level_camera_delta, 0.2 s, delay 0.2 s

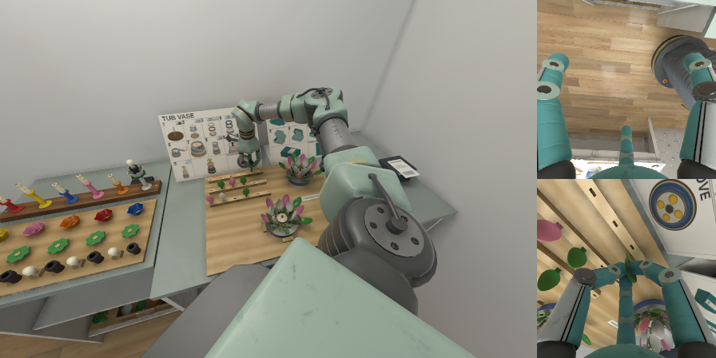R -78 516 619, 1 100 6, 77 -5 64, 2, tips 0 -7 146, 10 6 146, -8 3 145. L -620 272 -7, 0 100 0, 63 0 78, 142, tips 0 82 147, 71 -41 147, -71 -41 147. Base. Head -51 45. Camera 613, 0 70 71, 100 0 0

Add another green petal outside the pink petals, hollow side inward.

R501484442499576469498t500511494i484490489m515495492 L500500500500500500500 B500500500
